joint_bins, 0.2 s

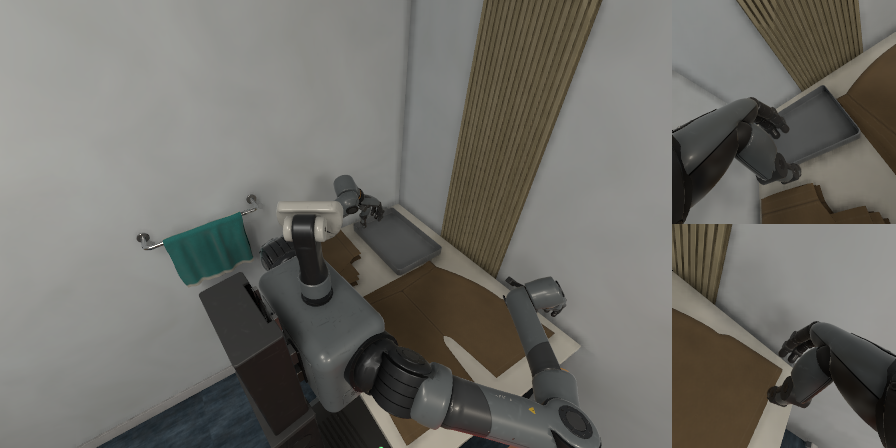R joints 51 64 -59 99 46 -59 57, 669 -253 134, -1 0 -100, 100 -5 -1, 51, tips 17 14 124, 27 80 125, 6 82 125, -16 80 121. L joints 4 49 8 135 43 -95 30, 492 336 237, -1 0 -100, -100 -3 1, 53, tips 17 -12 124, 27 -81 125, 6 -82 125, -16 -82 121. Torso joints 588. Base. Camera -132 -390 1034, 41 65 -64, 81 -59 -8

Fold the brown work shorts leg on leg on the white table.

129 124 127 121 127 131 126 123 128 128 128 128 128 128 128 128 128 128 128 128 145 127 98 119 112 131 144 126 128 128 128 128 127 128 128 128 128 128 128 128 128 128 128 128
